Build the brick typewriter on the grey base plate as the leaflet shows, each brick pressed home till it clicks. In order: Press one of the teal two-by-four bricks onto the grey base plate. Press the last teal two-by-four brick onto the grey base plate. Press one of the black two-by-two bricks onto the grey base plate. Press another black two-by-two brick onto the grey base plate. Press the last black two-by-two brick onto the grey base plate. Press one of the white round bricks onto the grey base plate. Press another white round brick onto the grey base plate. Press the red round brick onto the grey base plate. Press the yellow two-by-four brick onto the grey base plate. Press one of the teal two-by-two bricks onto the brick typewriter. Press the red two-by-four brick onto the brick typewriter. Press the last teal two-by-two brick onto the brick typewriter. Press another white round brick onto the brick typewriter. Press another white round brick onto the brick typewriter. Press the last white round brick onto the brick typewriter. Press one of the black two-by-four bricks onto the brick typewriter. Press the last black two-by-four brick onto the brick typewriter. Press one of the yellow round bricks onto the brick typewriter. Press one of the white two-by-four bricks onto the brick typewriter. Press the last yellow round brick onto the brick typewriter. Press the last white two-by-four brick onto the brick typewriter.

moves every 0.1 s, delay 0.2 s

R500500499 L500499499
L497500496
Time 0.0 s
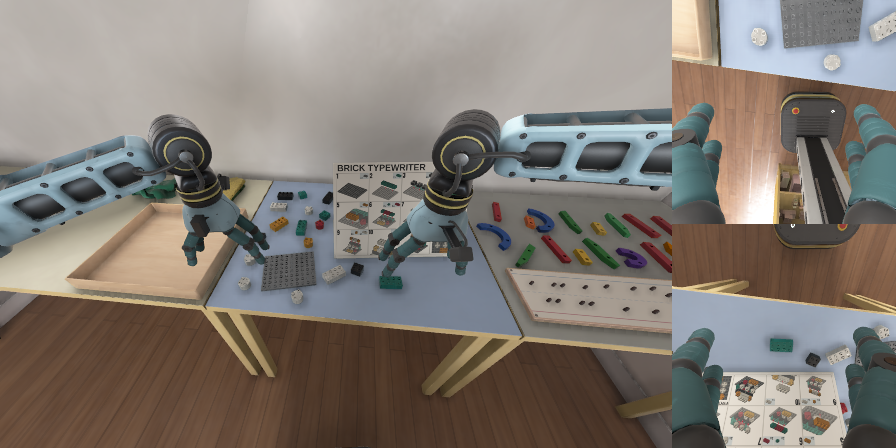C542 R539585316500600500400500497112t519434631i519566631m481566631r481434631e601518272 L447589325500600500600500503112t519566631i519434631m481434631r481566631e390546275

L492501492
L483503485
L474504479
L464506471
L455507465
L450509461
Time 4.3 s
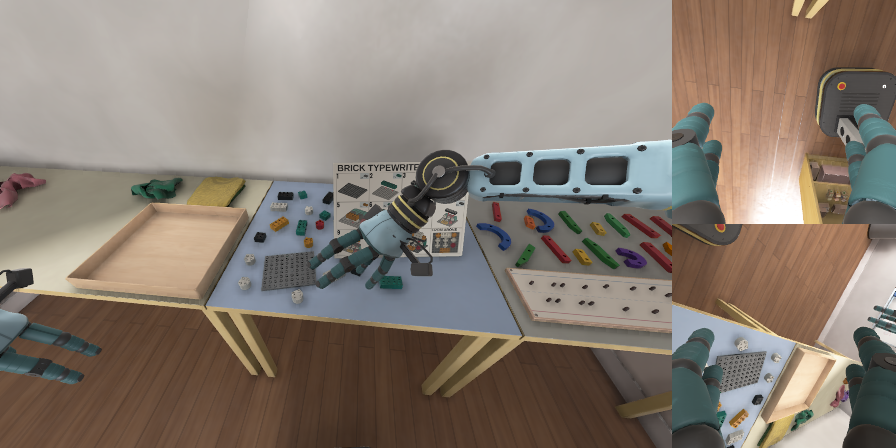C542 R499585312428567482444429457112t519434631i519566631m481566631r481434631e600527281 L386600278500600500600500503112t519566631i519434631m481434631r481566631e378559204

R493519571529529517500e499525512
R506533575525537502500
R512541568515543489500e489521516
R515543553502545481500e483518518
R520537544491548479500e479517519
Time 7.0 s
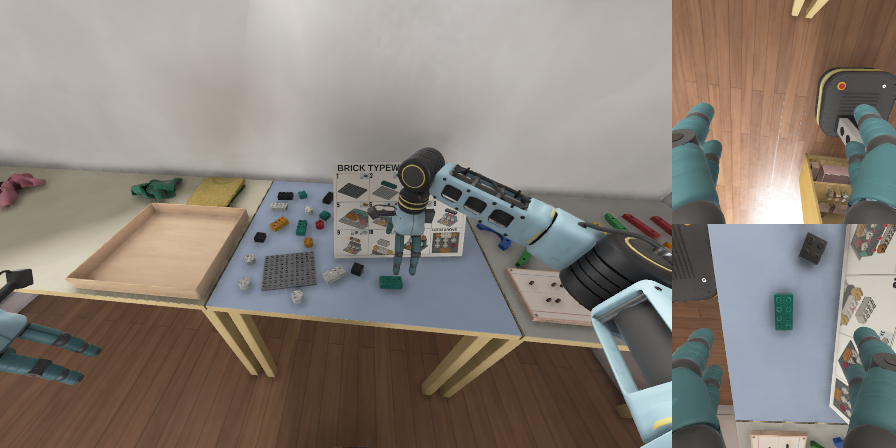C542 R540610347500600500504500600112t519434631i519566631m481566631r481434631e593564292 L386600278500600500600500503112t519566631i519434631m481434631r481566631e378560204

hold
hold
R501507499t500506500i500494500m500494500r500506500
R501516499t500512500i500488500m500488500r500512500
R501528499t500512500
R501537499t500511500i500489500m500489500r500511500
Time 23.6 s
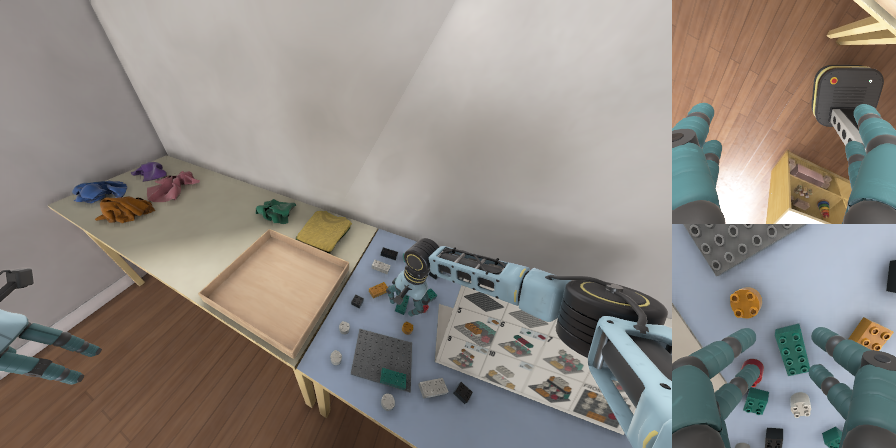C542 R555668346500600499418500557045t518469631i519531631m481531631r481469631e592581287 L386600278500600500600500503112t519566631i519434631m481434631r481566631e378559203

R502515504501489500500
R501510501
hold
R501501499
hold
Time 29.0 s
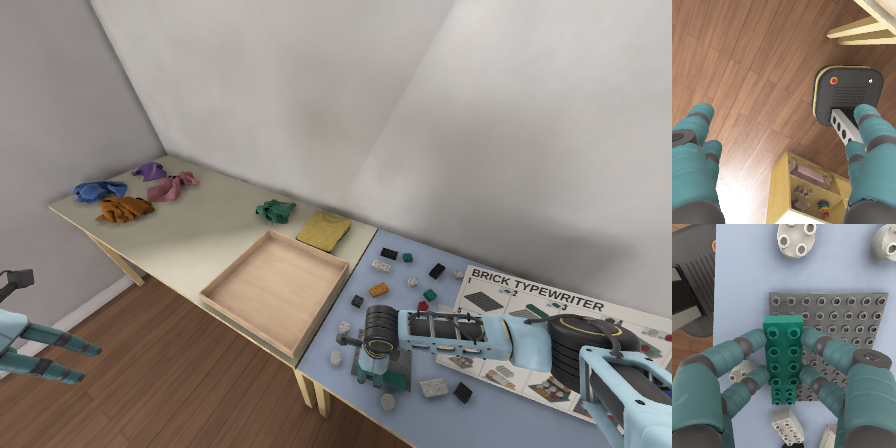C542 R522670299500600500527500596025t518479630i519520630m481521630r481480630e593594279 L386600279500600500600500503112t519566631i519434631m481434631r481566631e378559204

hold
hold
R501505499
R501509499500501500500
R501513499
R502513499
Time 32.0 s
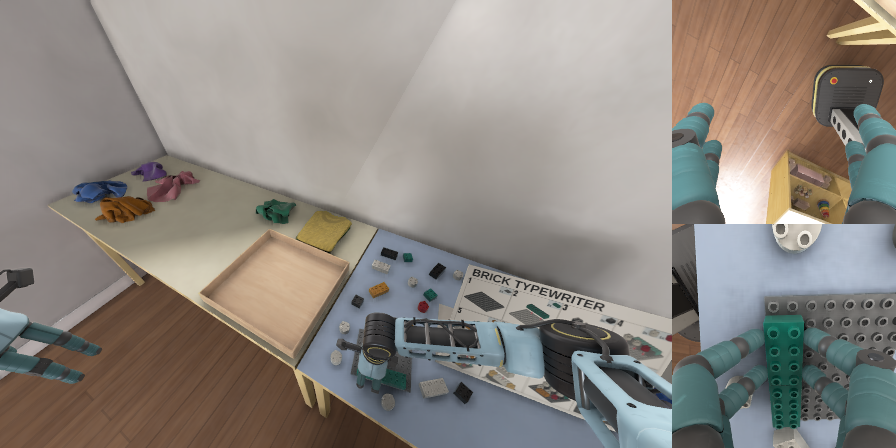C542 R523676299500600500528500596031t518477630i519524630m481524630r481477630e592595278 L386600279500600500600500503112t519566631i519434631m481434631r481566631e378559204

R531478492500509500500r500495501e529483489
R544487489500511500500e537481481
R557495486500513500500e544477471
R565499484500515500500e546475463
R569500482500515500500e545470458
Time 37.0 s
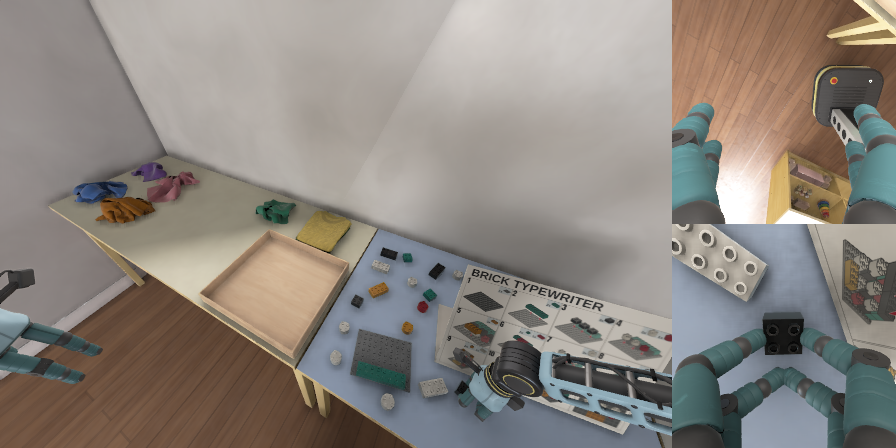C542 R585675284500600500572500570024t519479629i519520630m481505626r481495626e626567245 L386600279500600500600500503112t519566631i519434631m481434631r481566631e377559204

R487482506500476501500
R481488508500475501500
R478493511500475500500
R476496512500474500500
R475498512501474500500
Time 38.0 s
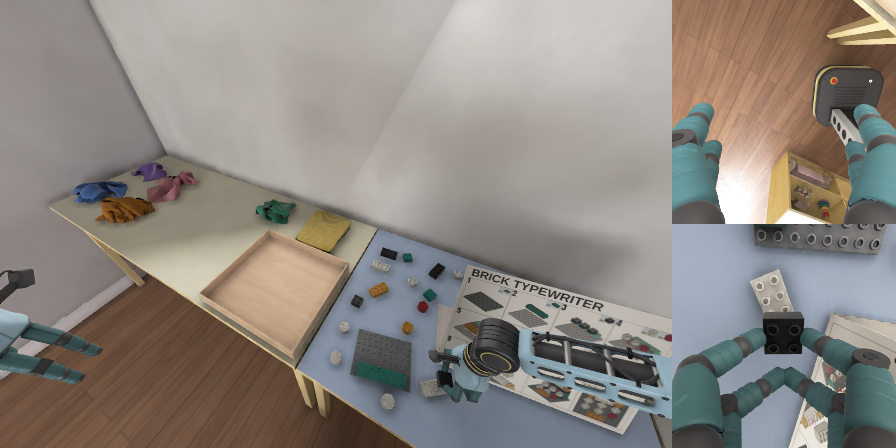C542 R570666291498600500512500599024t519479629i519520630m481505626r481495626e623572253 L386600279500600500600500503112t519566631i519434631m481434631r481566631e377559204

R475498512501474501500i501454468
R475498512501474500500
R476498511501475500500
R476499511501475500500
R476499512501475501500
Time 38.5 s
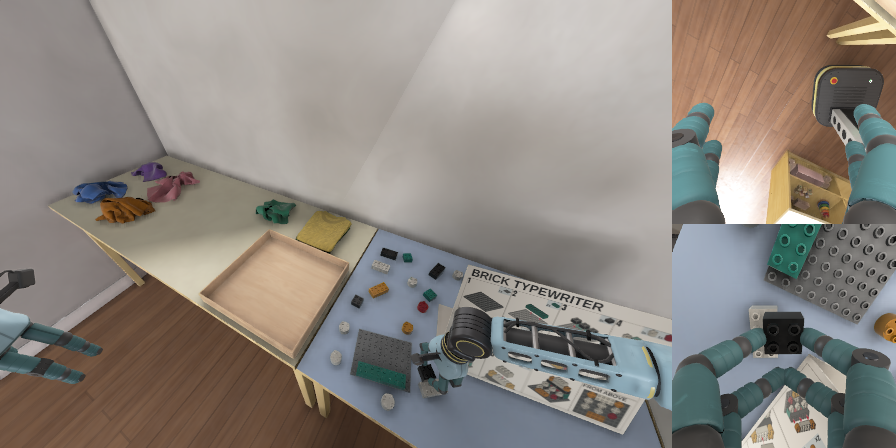C542 R560666296498600500476499597024t519479629i519520630m481505626r481495626e618577261 L386600279500600500600500503112t519566631i519434631m481434631r481566631e377559204

R476499512501475501500
R475498511501475501500
R475498511502475501500
R475499511501474501500
R476499512501474500500t499530486i501454468e483504521
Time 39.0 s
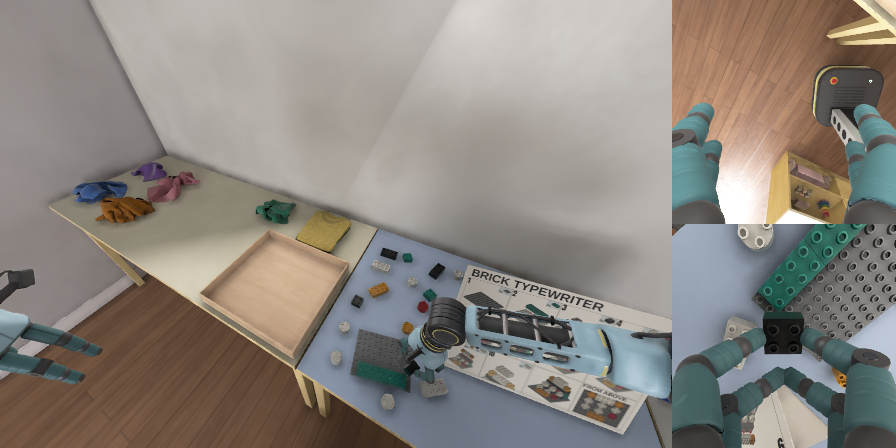C542 R550666302497600500444498583024t519479629i519520630m481505626r481495626e613581268 L386600279500600500600500503112t519566631i519434631m481434631r481566631e378559204

R476499512501474500500i501454468
R476499512502475500500i501454468
R476502511502475501500i501454468
R478506510502475501500i501455468
R483510508501477501500i501455468
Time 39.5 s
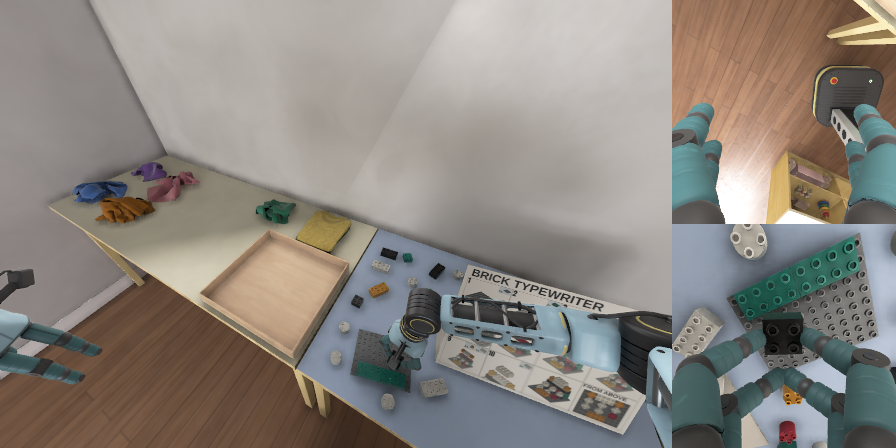C542 R539666307496600501416497554024t518479629i519520630m481505626r481495626e605583276 L386600279500600500600500503112t519566631i519434631m481434631r481566631e378559204

R489513505501480501500i501455468
R495513502501485500500i501454468
R499511500501489500500i501454468
Ri501454468
Ri501454467
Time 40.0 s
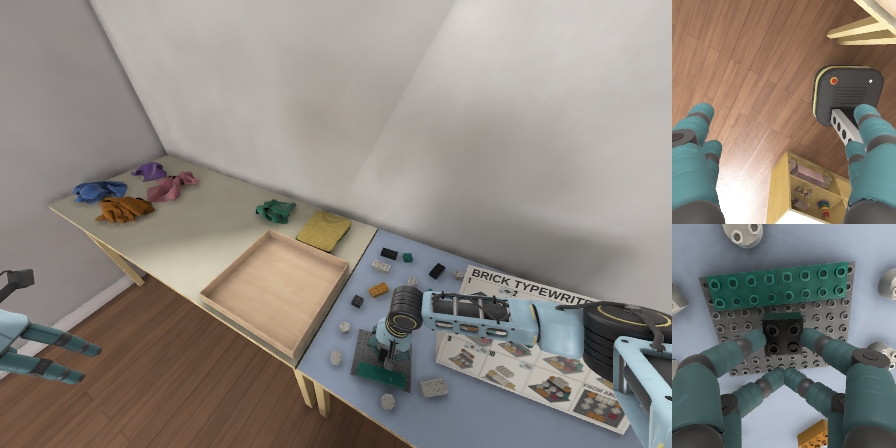C542 R534670309496600501405496531024t518479629i519520630m481505626r481495626e600585279 L386600278500600500600500503112t519566631i519434631m481434631r481566631e378559204

R501500499500499500500i501454467
R501500499i501455467
Ri501455467
Ri501455467
R500502499i501454467
R499506499499500499500
R499510499
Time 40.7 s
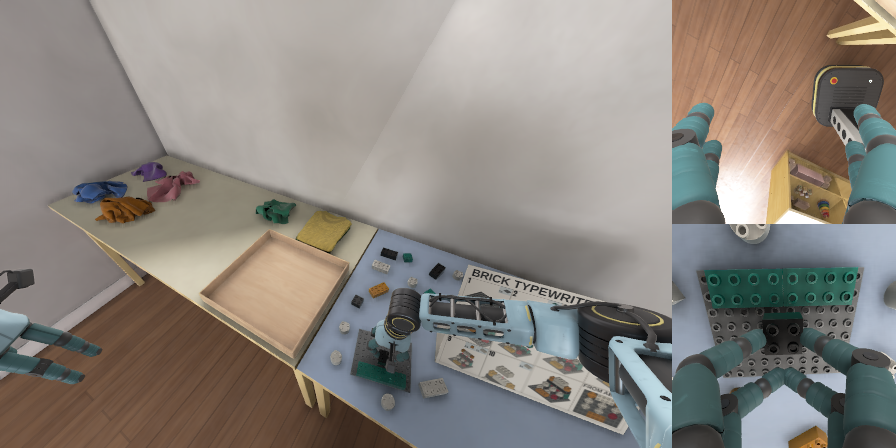C542 R534671309496600501404496527024t518479629i519520630m481505626r481495626e600585279 L386600279500600500600500503112t519566631i519434631m481434631r481566631e378559204

R499513498
R499512498
R500510497
R500507498
R501506498
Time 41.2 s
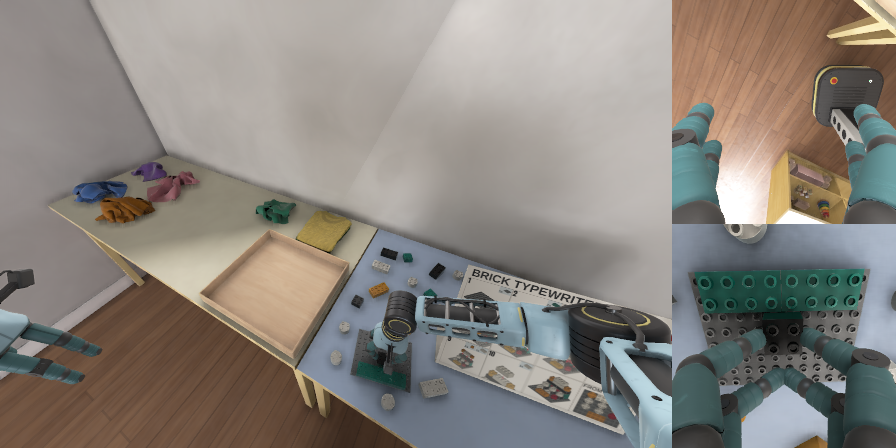C542 R534675309497600500404497527024t518479629i519520630m481505626r481495626e598587280 L386600279500600500600500503112t519566631i519434631m481434631r481566631e378559204

R501504499
hold
hold
R501504499
R501507499
R501509499
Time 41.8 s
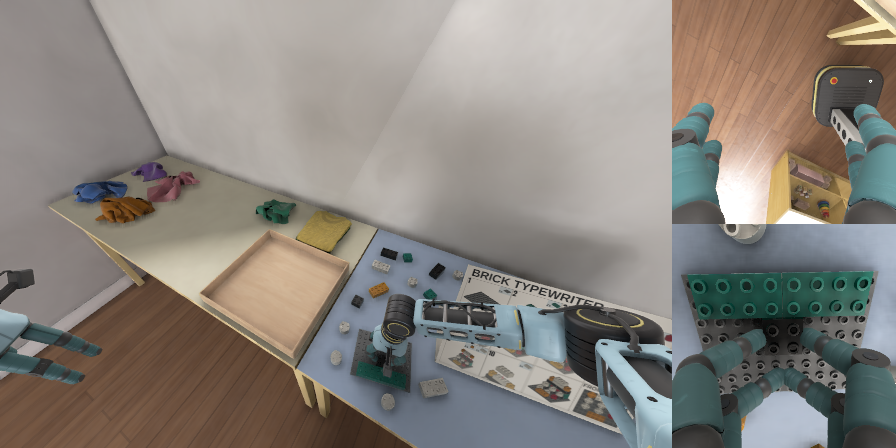C542 R534677309497600500404497527024t518479629i519520630m481505626r481495626e597588280 L386600279500600500600500503112t519566631i519434631m481434631r481566631e378559204

R501510499
R501509499
Rt501531484i500455469
hold
hold
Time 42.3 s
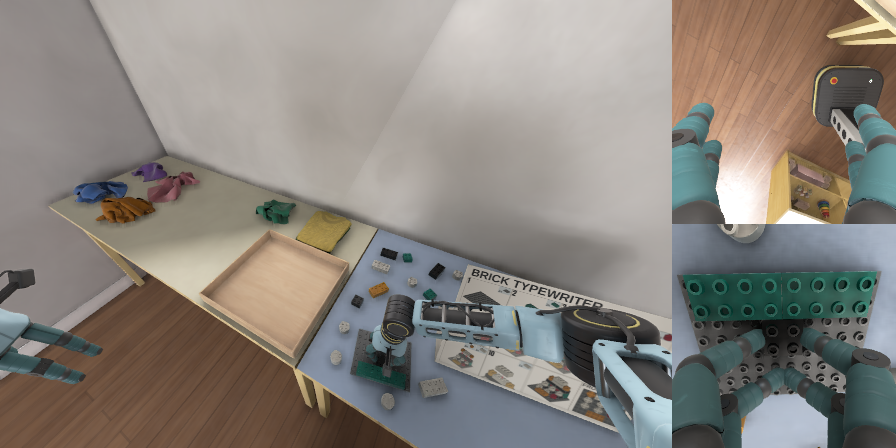C542 R533678310496600499404497527024t518479629i519519630m481505626r481495626e597589281 L386601279500600500600500503112t519566631i519434631m481434631r481566631e378559205

R501504499t500517494i500474488m500484490r500516490
R501499499t499500500i500499500m500499500r500499500
R501498499t499498500i500502500m500502500r500498500
R501496499t500496500i500504500m500504500r500496500
R501490499t500492501i500508500m500515502r500486502e503493503
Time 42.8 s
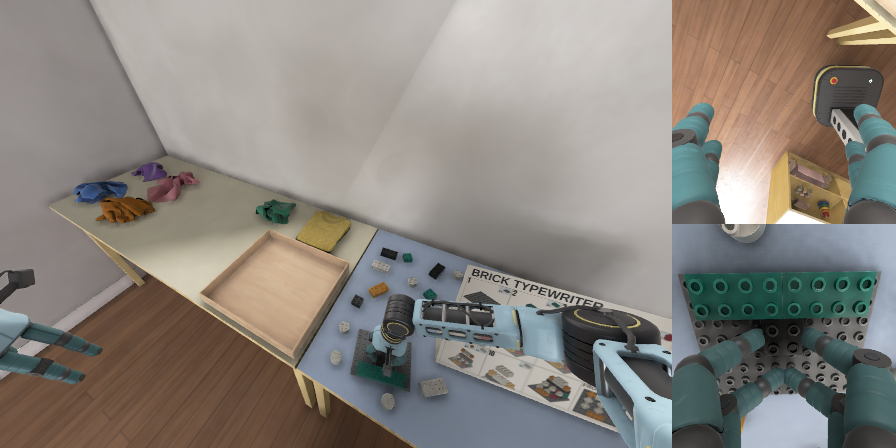C542 R533678309497600499404497527029t518477629i519522631m481507626r481493627e597588280 L386600279500600500600500503112t519566631i519434631m481434631r481566631e378559204

R501482499t500497501i500503500m500511503r500489503
R502471500500502500500t500493502i500507501m500518504r500482504
R503460501500503500500t500498501m500514503r500486503
R508449505500505499500m500512502r500488502
R512441508500505499500
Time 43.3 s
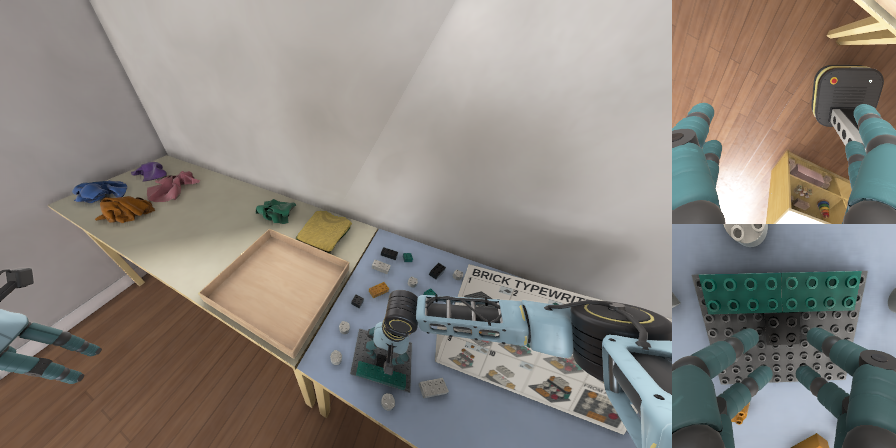C542 R534670309497600500404497529043t518470631i519529631m481523630r481477630e600584280 L386600279500600500600500503112t519566631i519434631m481434631r481566631e378559204

R516436511500506499500t500499500
R518434513499506499500
R519433513499506499500m500501500r500499500
R519433514499506499500r500499500e513470497
R519433513500506499500m500501500
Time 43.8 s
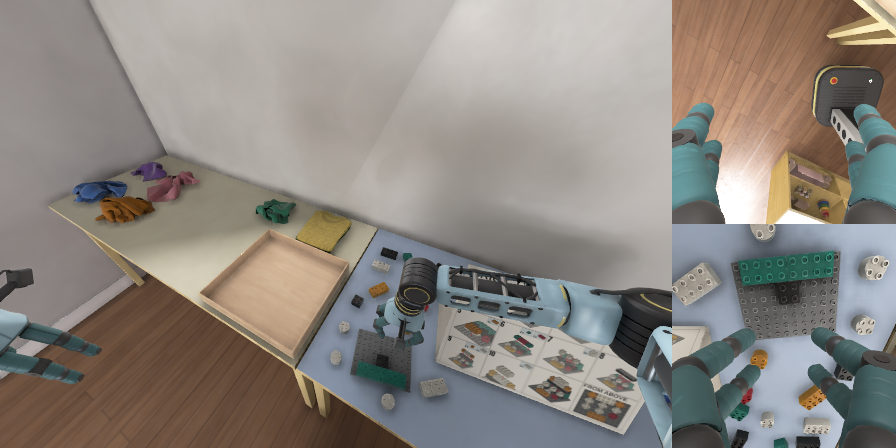C542 R539644314498600500407498536046t518469631i519531631m481530631r481470631e607574279 L386600279500600500600500503112t519566631i519434631m481434631r481566631e378559204

R519433514500506499500
R519433513500506499500
R518435513499506499500
R517441512499506499500
R514449510499505499500
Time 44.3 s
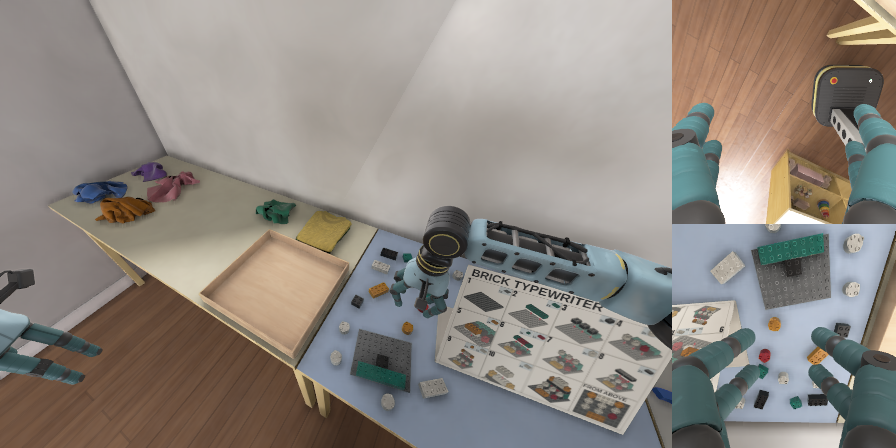C542 R547618319499600500410499544046t518469631i519531631m481531631r481469631e612564277 L386600278500600500600500503112t519566631i519434631m481434631r481566631e378559204

R511460508500504499500
R508471505
R505483503
hold
hold
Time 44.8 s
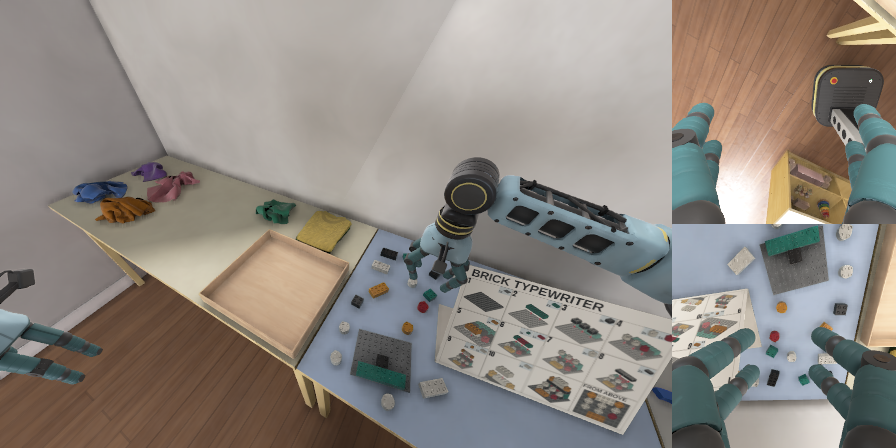C542 R551602323500600500413500549046t518469631i519531631m481531631r481469631e612559277 L386600278500600500600500503112t519566631i519434631m481434631r481566631e378559204

hold
hold
hold
hold
R501500498
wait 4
B502494500
B504484500
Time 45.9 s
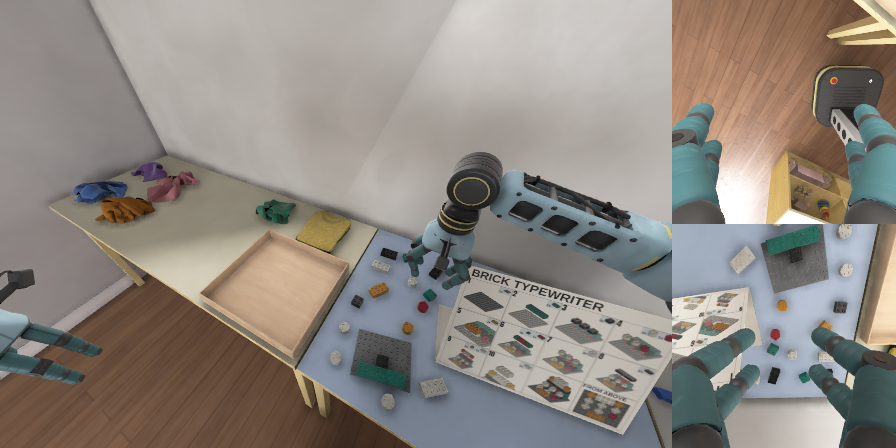C542 R551602323500600500413500549046t518469631i519531631m481531631r481469631e612558277 L386600278500600500600500503112t519566631i519434631m481434631r481566631e378559204

B508471500
B511460500
B514451500
B516444500
B518438500
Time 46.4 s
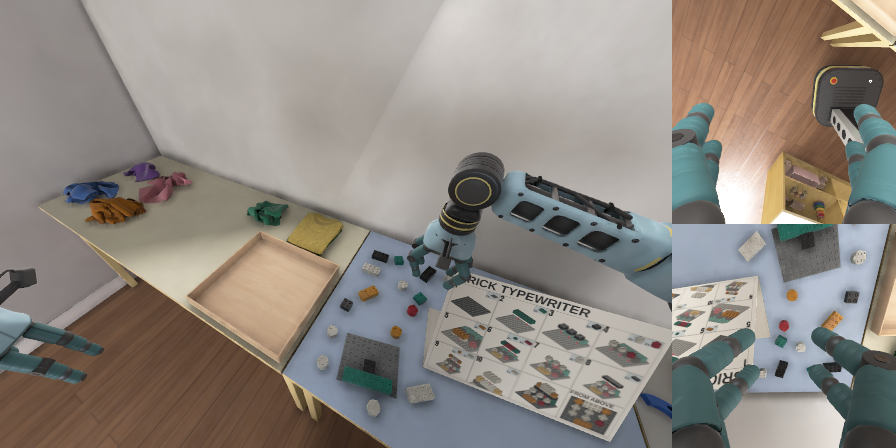C542 R552602323500600500413500549046t518469631i519531631m481531631r481469631e613558277 L387600279500600500600500503112t519566631i519434631m481434631r481566631e378559204

B518435500
B518435500
B518437500
B517440500
B515446500
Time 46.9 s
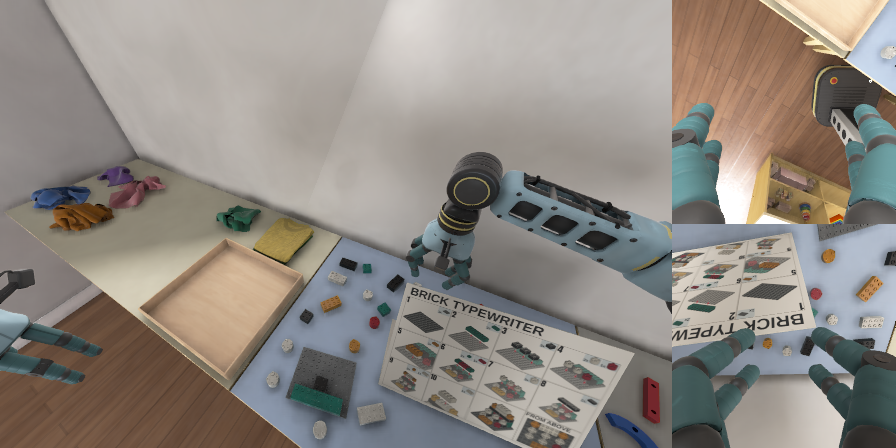C542 R551602323500600500413500549046t518469631i519531631m481531631r481469631e608558276 L386600278500600500600500503112t519566631i519434631m481434631r481566631e374559202

B513454500
B511464500
B507475500
B504487500
hold
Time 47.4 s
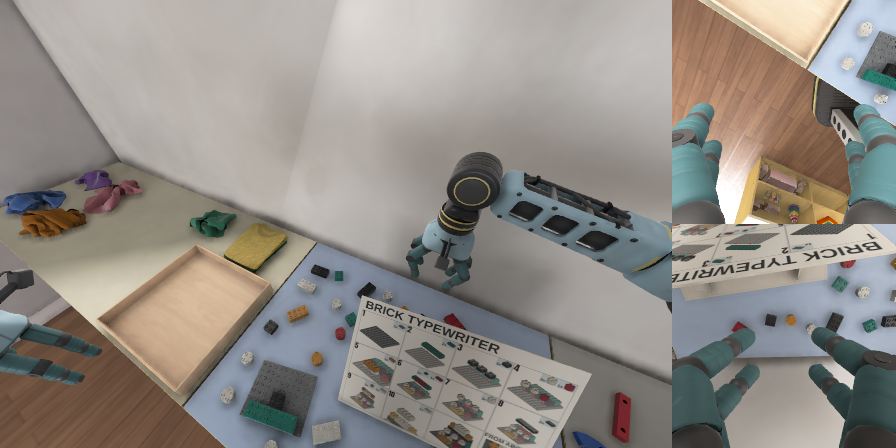C542 R551602322499600500413500549046t518469631i519531631m481531631r481469631e609558276 L386600278499600500600501503112t519566631i519434631m481434631r481566631e375559202

hold
hold
hold
hold
hold
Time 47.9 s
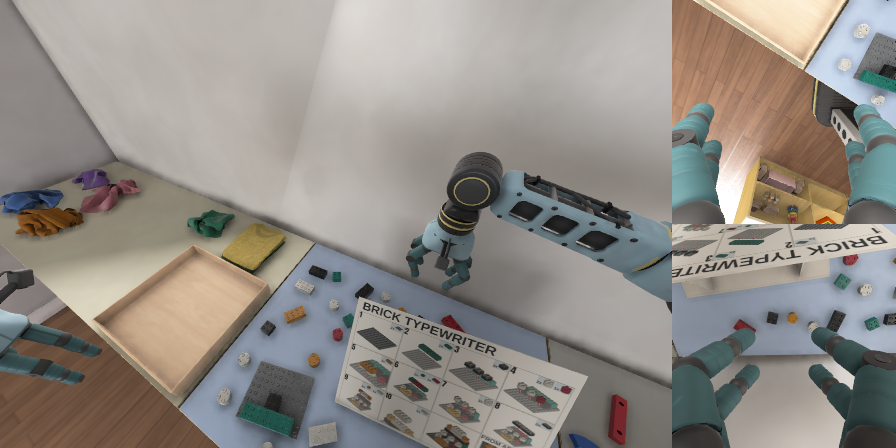C542 R551602323500600500413500549046t518469631i519531631m481531631r481469631e612558277 L386601279500600500600500503112t519566631i519434631m481434631r481566631e378559204

hold
hold
R500501499
R503509501500501500500
R507519503500502500500
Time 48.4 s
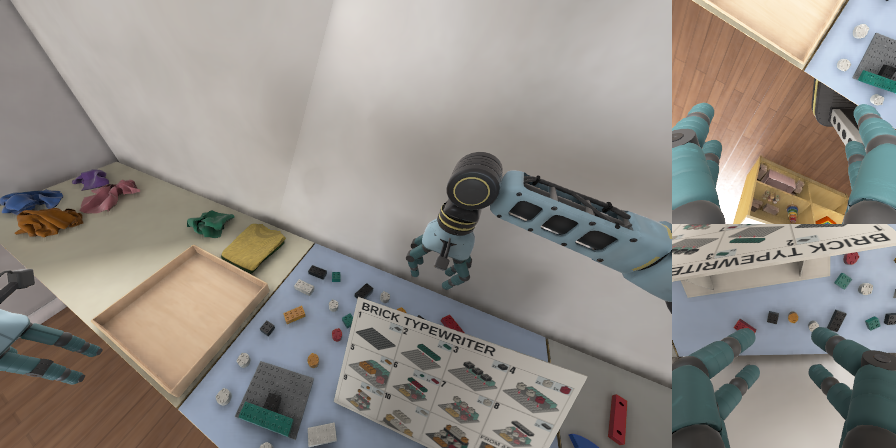C542 R551602323500600500413500549046t518469631i519531631m481531631r481469631e612558277 L386600278500600500600500503112t519566631i519434631m481434631r481566631e378559204

R511534506500503500500
R514546509500504500500
R517558511500506500500
R519565512501506500500
R521568513501507500500
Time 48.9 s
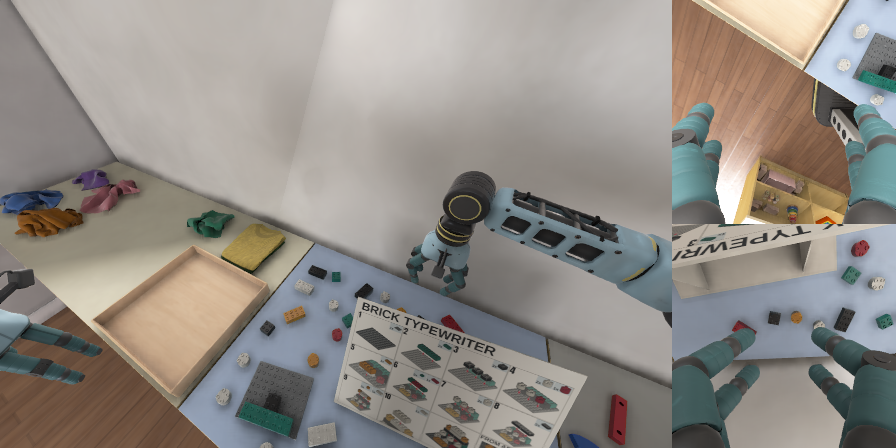C542 R555616326500600499415500552046t518469631i519531631m481531631r481469631e613563276 L386600279500600500600500503112t519566631i519434631m481434631r481566631e378559204

R521570513501507500500
R521570513501507500500e495519500
R521571513501507500500e492519503
R521570513501507500500
R521569513501506500500
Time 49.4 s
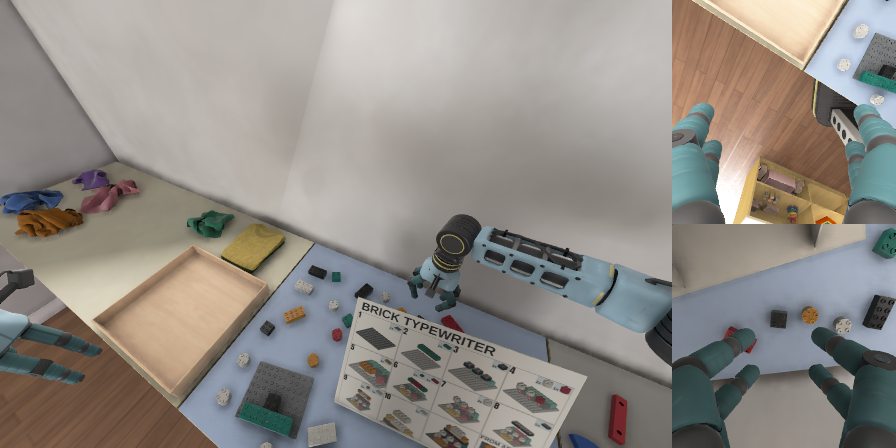C542 R563644332500600499420500561046t518469631i519531631m481531631r481469631e611571275 L386600278500600500600500503112t519566631i519434631m481434631r481566631e378559203

R517564511501506500500
R513556508501505499500
R508544505502504499500
R504531502502503500500
R502518500
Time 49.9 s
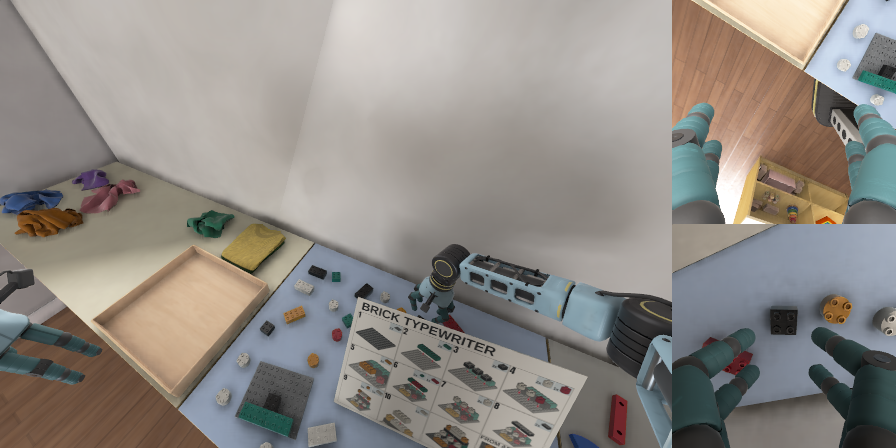C542 R569671336500600499426501567046t518469631i519531631m481531631r481469631e605581277 L386600278500600500600500503112t519566631i519434631m481434631r481566631e378559203

hold
hold
hold
hold
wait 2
R500499500
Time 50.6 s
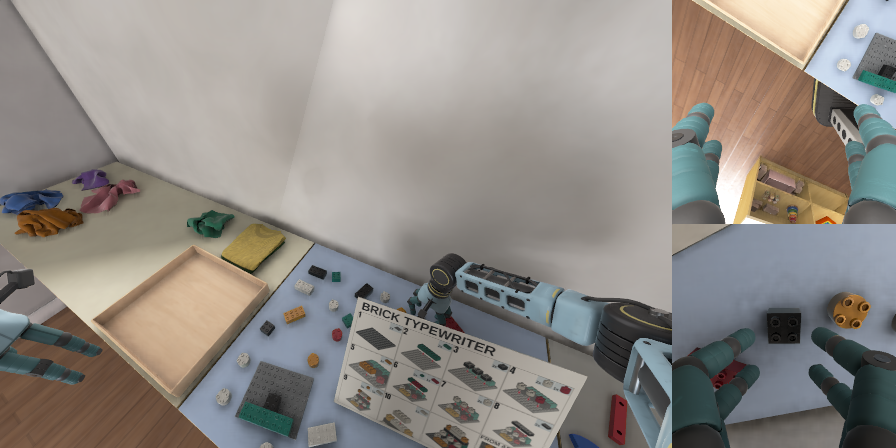C542 R570674336500600500427500568046t518469631i519531631m481531631r481469631e604583277 L386600278500600500600500503112t519566631i519434631m481434631r481566631e378559203

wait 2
R501507500
R501513501500500499500t500504500i500496499m500496500r500504500
R501516501t500508498i500488497m500489498r500511498
R501514500t500504500i500497500m500497500r500503500
R501509499500500500500t500509498i500486497m500486497r500514497
Rt500499501i500503501m500503501r500497501
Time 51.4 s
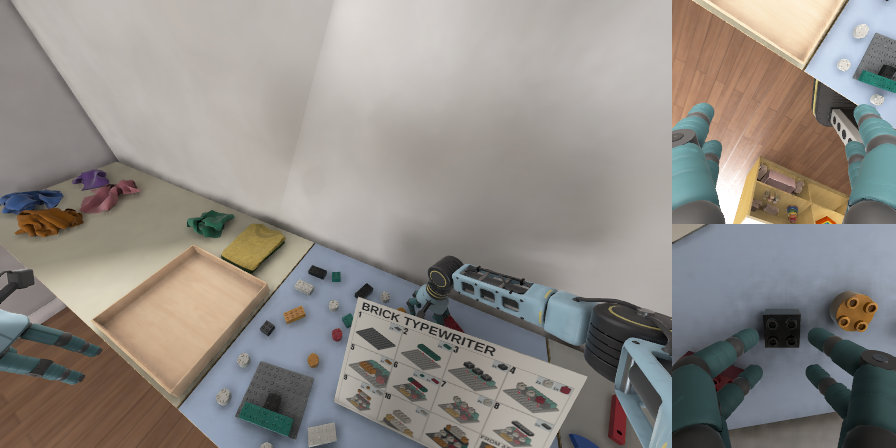C542 R570678337501600500427501568034t518474630i519524630m481525630r481475630e601585278 L386600278500600500600500503112t519566631i519434631m481434631r481566631e378559203

hold
Rt500498501i500503501m500499502r500501502
Rt500511497i500482495m500483495r500518495
R500500500t500524490i500464483m500464483r500536483
Rt500504500i500496500m500498500r500502500
